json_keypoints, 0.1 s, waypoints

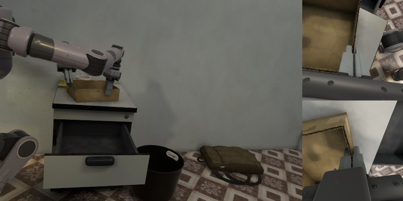R 513 -337 594, -11 7 -99, -48 -88 -1, 7. L 447 -139 607, -32 -59 -74, -88 48 0, 7. Camera -442 -1062 919, 86 43 -27, 48 -87 15
{"right": {"points": [525.9, -345.0, 713.0, 519.4, -324.8, 594.1, 506.2, -348.8, 593.9]}, "left": {"points": [485.6, -68.8, 696.0, 435.3, -132.6, 606.6, 458.9, -145.6, 606.7]}}

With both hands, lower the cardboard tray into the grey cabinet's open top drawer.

{"right": {"points": [524.6, -345.1, 718.1, 517.9, -326.6, 599.1, 506.4, -348.0, 598.9]}, "left": {"points": [486.6, -68.8, 700.6, 436.1, -132.8, 611.7, 458.1, -145.2, 611.7]}}
